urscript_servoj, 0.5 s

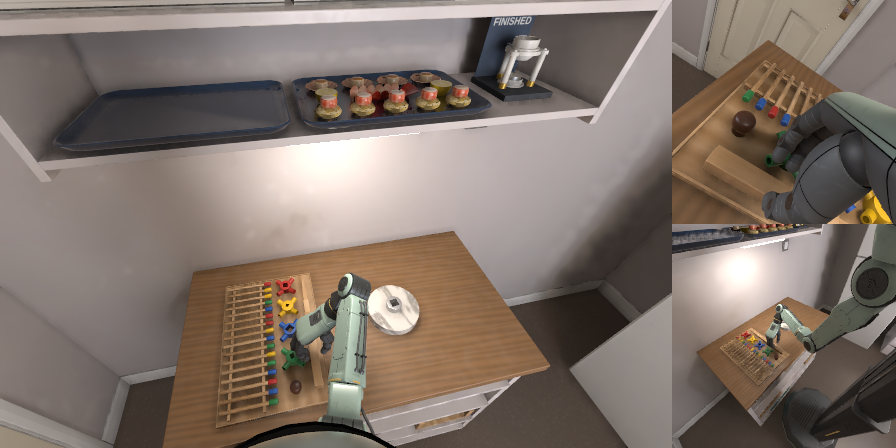R joints 18 15 82 36 -111 -98, 500 -26 69, -9 0 -100, -2 100 0, 34, tips 20 30 148, 30 83 150, 8 83 150, -13 48 80. Torso joints 822. Base. Head -11 43. Camera 111 -16 948, 72 -14 -68, -19 -98 0
servoj([0.3106, 0.2619, 1.4253, 0.6221, -1.9293, -1.7141])
rq_move(180)
set_thumb([0.020, 0.030, 0.148])
set_index([0.030, 0.083, 0.150])
set_middle([0.008, 0.083, 0.150])
set_ring([-0.013, 0.048, 0.080])
set_torso([0.822])
set_base([0.000, 0.000, 0.0000])
set_head([-0.1914, 0.7520])

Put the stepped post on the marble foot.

servoj([0.3006, 0.2927, 1.3600, 0.6192, -1.8961, -1.7236])
set_thumb([0.020, 0.030, 0.149])
set_index([0.031, 0.083, 0.150])
set_ring([-0.013, 0.048, 0.081])
